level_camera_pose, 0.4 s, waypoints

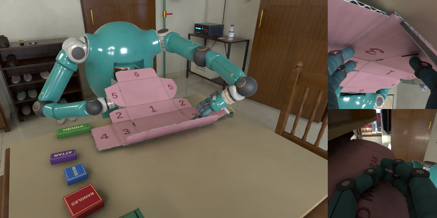R -101 412 966, 90 -13 41, -41 0 91, 0, tips 0 -4 145, 12 5 146, -12 4 146. L 139 441 807, -66 66 36, -42 8 -90, 86, tips 0 52 145, 12 -51 147, -12 -51 147. Base. Camera 475, 0 46 89, 100 0 0
R475603492590487541459500591000t500500500i500500500m500500500 L535610452434566536458508410086t500500500i500500500m500500500 B500500500

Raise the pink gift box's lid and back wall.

R477594484590517539460500592000t500520488i500485492m500484491 L535612452435567536459508409088t500502501i500499501m500499500
